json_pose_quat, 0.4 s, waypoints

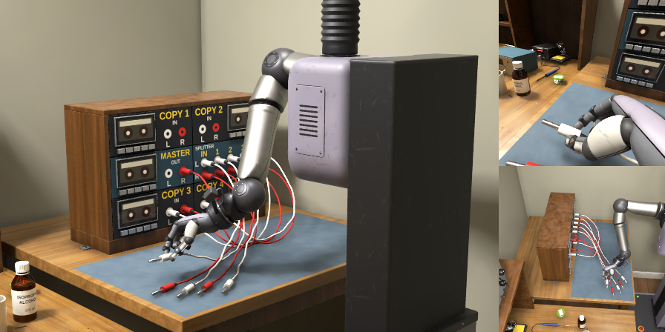R 398 109 859, 2 68 -74, 100 -3 0, 2, tips 13 29 104, 14 50 105, 6 37 57, -9 34 51. Base. Camera -802 1023 1334, 71 -68 -19, -69 -72 0
{"arm": {"position": [0.398, 0.109, 0.859], "rotation": [0.253, -0.667, -0.650, -0.261], "gripper": 0.002, "thumb": [0.013, 0.029, 0.104], "index": [0.014, 0.050, 0.105], "middle": [0.006, 0.037, 0.057], "ring": [-0.009, 0.034, 0.051]}, "base": [0.000, 0.000, 0.000]}

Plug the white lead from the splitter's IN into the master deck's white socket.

{"arm": {"position": [0.438, 0.048, 0.916], "rotation": [0.147, -0.806, -0.479, -0.316], "gripper": 0.000, "thumb": [0.016, 0.048, 0.097], "index": [0.017, 0.032, 0.098], "middle": [0.006, 0.037, 0.055], "ring": [-0.009, 0.035, 0.049]}}
